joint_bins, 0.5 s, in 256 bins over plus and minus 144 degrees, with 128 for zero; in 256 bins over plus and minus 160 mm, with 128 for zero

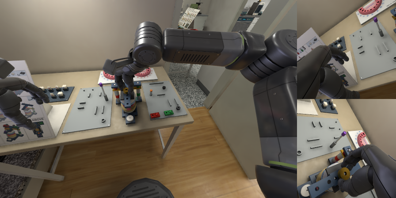R joints 124 28 -94 106 85 -64 46, 499 1 970, 0 -1 -100, 80 60 -1, 26, tips 16 27 124, 24 67 125, 6 69 125, -10 42 56, -22 42 51. L joints 147 67 -100 135 89 -92 76, 394 248 1013, 1 0 -100, -99 -17 -1, 74, tips 15 -2 124, 24 -91 126, 7 -92 125, -10 -40 66, -21 -39 59. Torso joints 168. Base. Camera 171 -17 1248, 67 -16 -72, -20 -98 4

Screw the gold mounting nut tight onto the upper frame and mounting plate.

113 125 145 112 148 116 69 68 128 128 128 128 128 128 128 128 128 128 128 128 128 128 128 128 128 128 128 128 128 128 198 128 128 128 128 128 128 128 128 128 128 128 128 128 128 128 128 128 128 128
